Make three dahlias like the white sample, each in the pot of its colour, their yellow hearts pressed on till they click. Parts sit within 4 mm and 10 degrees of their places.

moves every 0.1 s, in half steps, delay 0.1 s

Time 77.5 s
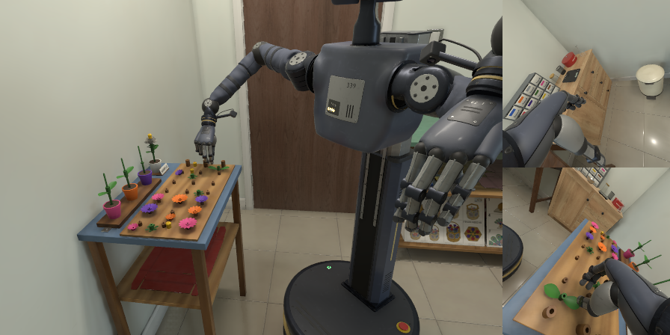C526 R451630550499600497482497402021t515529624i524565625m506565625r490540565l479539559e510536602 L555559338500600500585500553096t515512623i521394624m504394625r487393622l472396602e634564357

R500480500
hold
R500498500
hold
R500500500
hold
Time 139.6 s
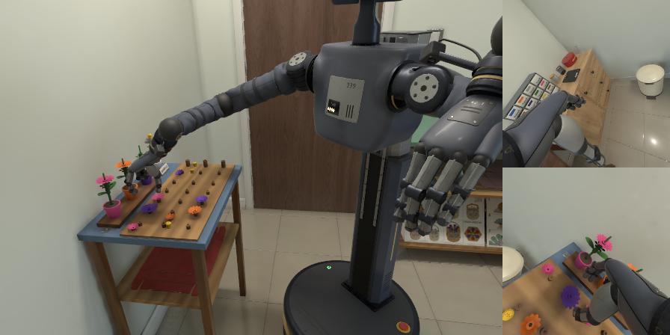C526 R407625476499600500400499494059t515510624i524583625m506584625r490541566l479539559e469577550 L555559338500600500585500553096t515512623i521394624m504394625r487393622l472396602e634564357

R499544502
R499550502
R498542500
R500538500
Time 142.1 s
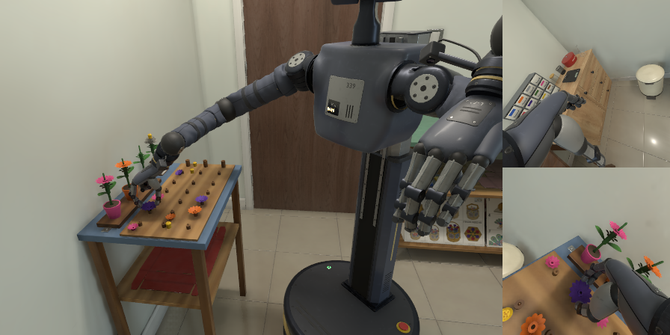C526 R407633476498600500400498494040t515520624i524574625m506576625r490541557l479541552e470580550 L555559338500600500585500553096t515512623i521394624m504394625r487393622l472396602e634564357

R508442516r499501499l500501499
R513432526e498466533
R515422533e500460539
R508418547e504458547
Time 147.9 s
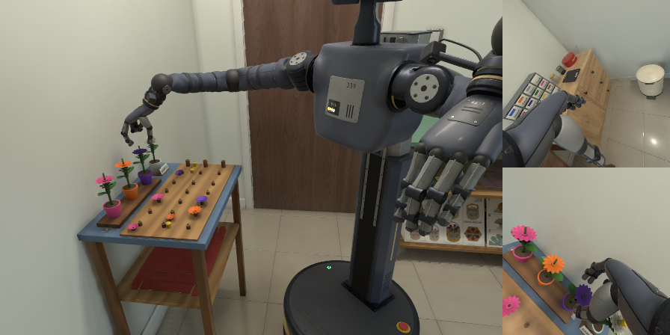C526 R395601518499600498400498492049t515515624i524579625m506579625r490540566l478539560e478560577 L555559338500600500585500553096t515512623i521394624m504394625r487393622l472396602e634564357

R510542483
R505524495
R501508498
hold
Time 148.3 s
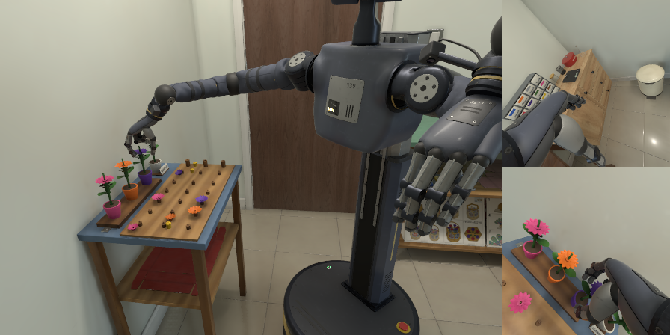C526 R396607515499600499400499492049t515515624i524579625m506579625r490540566l478539560e478562576 L555558338500600500585500553096t515512623i521394624m504394625r487393622l472396602e634564357

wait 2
Rt500497501i499504501m500495498
Rt500489501i497513501m499479487
Rt500480500i495521500m499467468
Rt500478498i494521497m500474459
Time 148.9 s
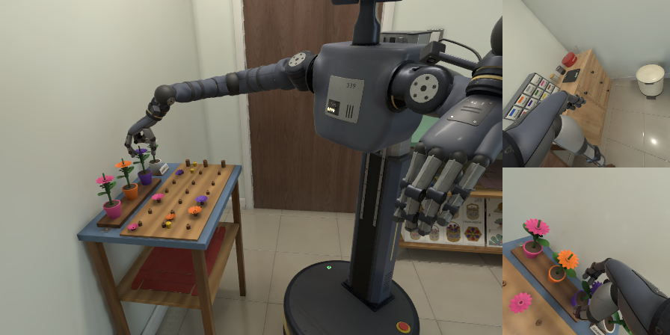C526 R396607515499600499400499492053t515508625i522589627m505563616r490540566l478539560e478562576 L555559338500600500585500553096t515512623i521394624m504394625r487393622l472396602e634564357

Rt500484498i494512497m501487469
Rm501499484
Rm501500492
Rm500500496
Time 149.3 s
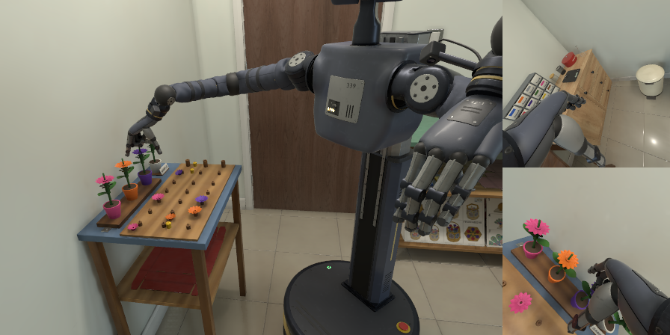C526 R396607515499600499400499492071t515488623i515605624m506544577r490540566l478539560e478562576 L555559338500600500585500553096t515512623i521394624m504394625r487393622l472396602e634564357

Ri500501500
R504498499t500509501i500496501
R523496494t500516501i500489502
R546492484t500515498i500486500
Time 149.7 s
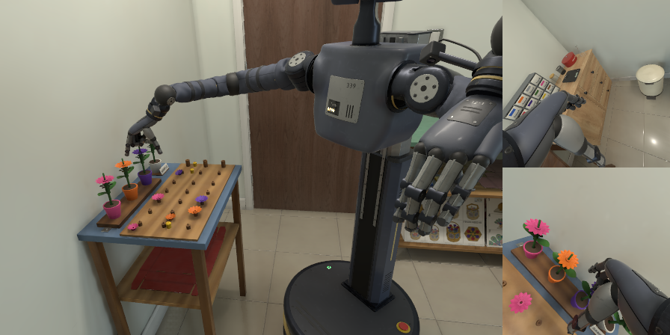C526 R397607515499600499400499492064t515494624i515602625m506544575r490540566l478539560e478562577 L554559338500600500585500553096t515512623i521394624m504394625r487393622l472396602e634564357

R566488467t500511492i500487495
R576488450t500508490i500489488e504492507
R573496430t500502495i500495492
R558508421502500500500t500504493i500497493
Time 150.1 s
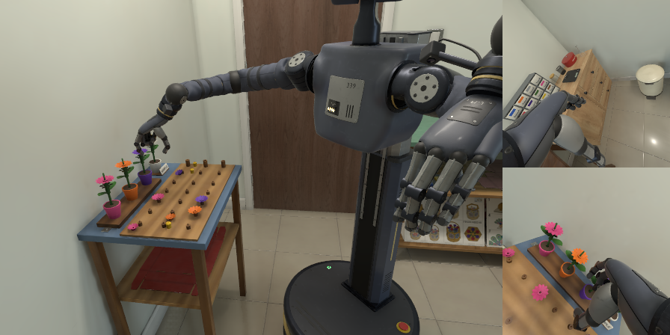C526 R411605507498600499400498492038t515510616i515583617m506544575r490540566l478539560e479561578 L555558338500600500585500553096t515512623i521394624m504394625r487393622l472396602e634564357

R530540430502498500500t500504496i500498499m500500499
R499570449t500508496i501494499m500500498r500500498l501501498
R477586473t500502499i500499500m500500499r500500499l501500500
R465584492t500504500i500496499m500500499r500500498l501500499
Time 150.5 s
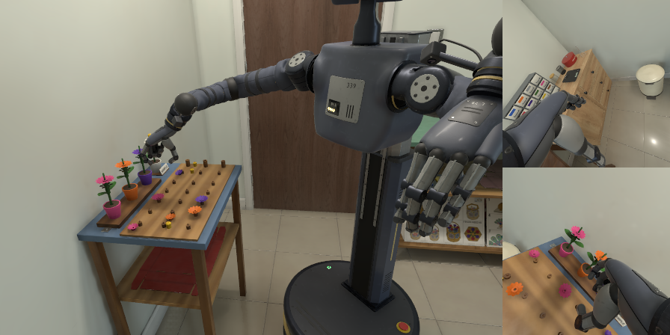C526 R416615493498600500400498491030t515516611i516579614m506544573r490540565l479539559e475570569 L555559338500600500585500553096t515512623i521394624m504394625r487393622l472396602e634564357

R469566502t501506499i501493498m500500497r500500497l500500497
R480546501t501508499i501492498l501500497
R490522501500500502500t501505499m500500497r500500497l501500497
Rt499492500i499508499m500500504r500500502l500500502
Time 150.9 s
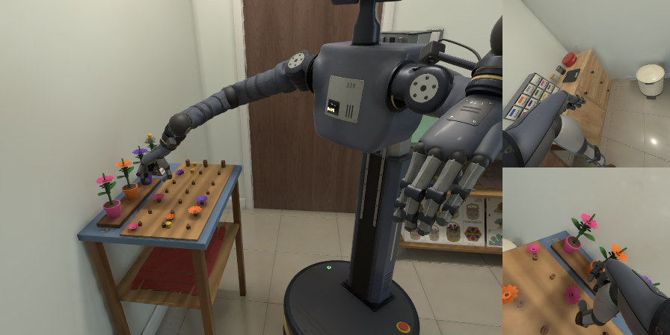C526 R410628493499600500400499491021t516522610i516572612m506544570r490540562l479539556e475574566 L554559338500600500585500553096t515512623i521394624m504394625r487393622l472396602e634564357

Rm500500504r500500502
Rr500500502l500500503
R498500500r500500502l500500502
Rr500500502
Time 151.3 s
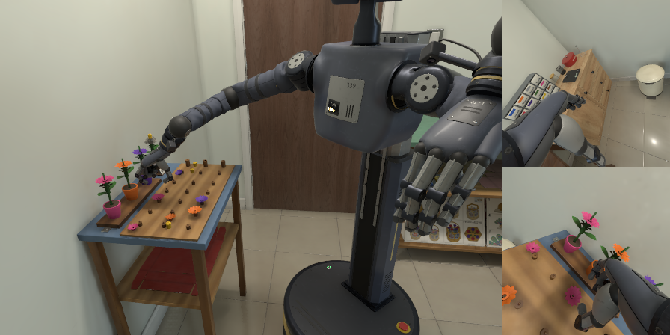C526 R410628493498600500400498491033t515514610i515580611m506544574r490540564l479539559e475574566 L555559338500600500585500553096t515512623i521394624m504394625r487393622l472396602e634564357

hold
hold
R500522500
R500544500e501508496
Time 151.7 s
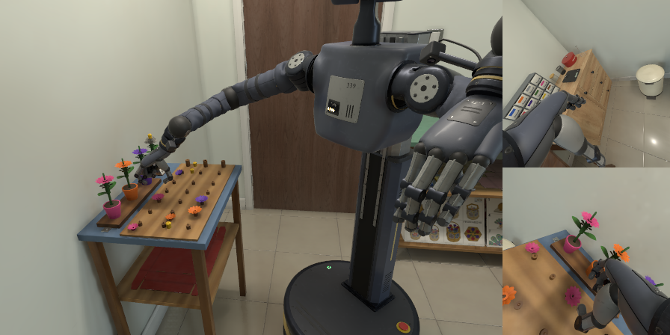C526 R410630493498600500400498491034t515513610i515581611m506544574r490540566l479539560e475575566 L555559338500600500585500553096t515512623i521394624m504394625r487393622l472396602e634564357

R500550500
R498540500
R500538500
R500534500
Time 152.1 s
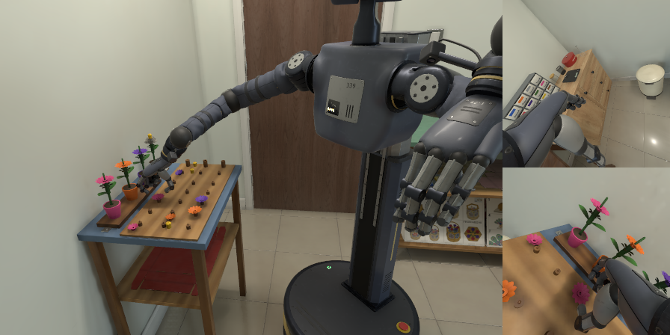C526 R410639493498600500400498491034t515513610i515581611m506544574r490540566l479539560e476577565 L555559338500600500585500553096t515512623i521394624m504394625r487393622l472396602e634564357

R500520500
hold
hold
Rt501504496i501496496
Rt502509496i501495496
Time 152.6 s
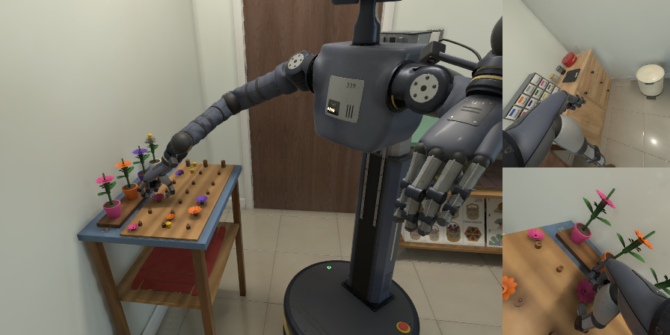C526 R410642493498600500400498491032t515514609i516579610m506544574r490540566l479539560e476578564 L555559338500600500585500553096t515512623i521394624m504394625r487393622l472396602e634564357

Rt501504497i501496498
Rt501504499i501495500
Rt500499500i501495500
Rt500501500i500499500
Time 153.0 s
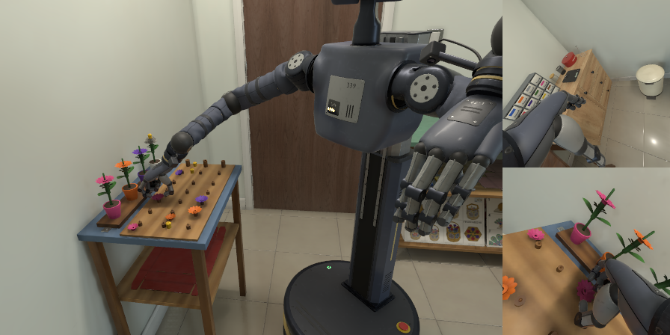C526 R410642493498600500400498491025t516519607i517574608m506544574r490540566l479539560e476578564 L555559338500600500585500553096t515512623i521394624m504394625r487393622l472396602e634564357

Rt500503499i500498499m500500497r500500497l501500497
hold
Rt500504499i500496499m500500497r500500497
Rm500500497r500500497l500500498
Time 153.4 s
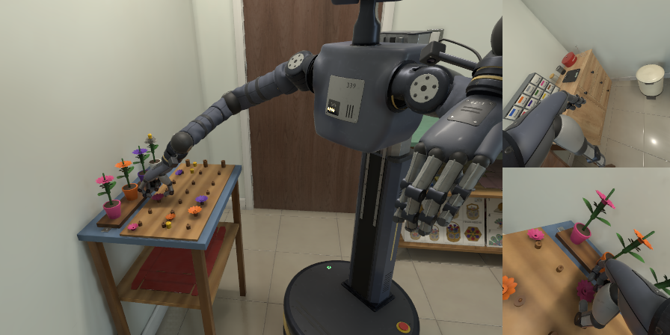C526 R410642493498600500400498491025t516519606i516575608m506544571r490540563l479539557e476578564 L555559338500600500585500553096t515512623i521394624m504394625r487393622l472396602e634564357

Rm500500497l500500498
Rm500500497r500500497l500500498
R500492500
R500482500m500500497r500501498l500501498
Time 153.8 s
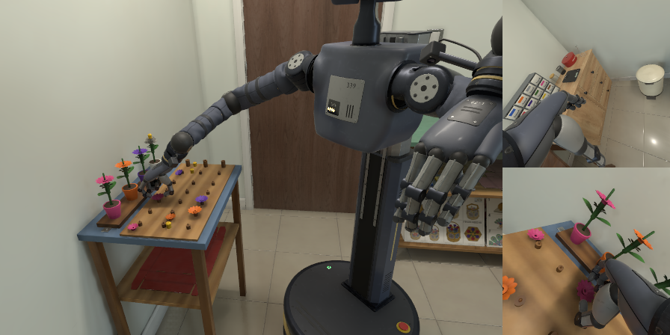C526 R410641493498600500400498491025t516519606i516575608m506544567r490540560l479539554e476578564 L555559338500600500585500553096t515512623i521394624m504394625r487393622l472396602e634564357

R498466500
R500454498
R496446493r500502499l500501499
R495442487
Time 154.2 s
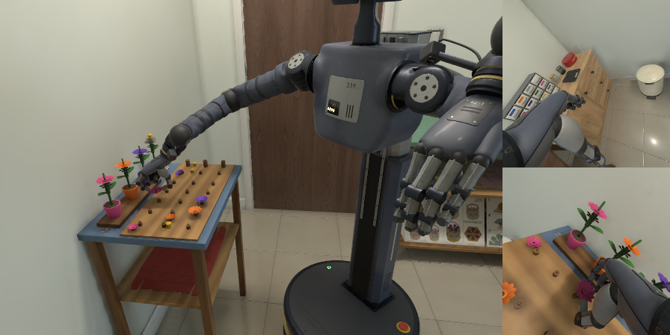C526 R409633492498600500400498491025t516519606i516575608m506544565r490541558l478540553e475575565 L555559338500600500585500553096t515512623i521394624m504394625r487393622l472396602e634564357

R491430482
R490420476
R480410472
R471408468e472472464
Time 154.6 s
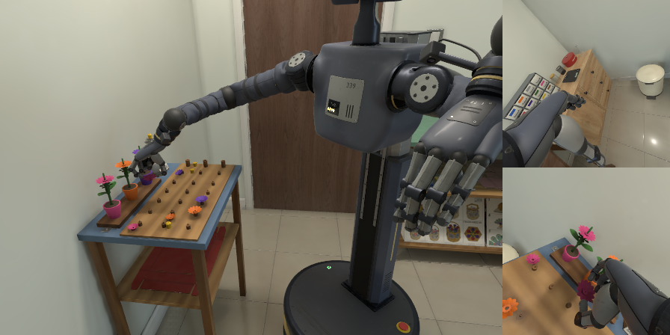C526 R407616488498600500400498491025t516520606i516575608m506544565r490542558l478541552e471572561 L555559338500600500585500553096t515512623i521394624m504394625r487393622l472396602e634564357

R452418467
R432432468
R420454469
R414472472
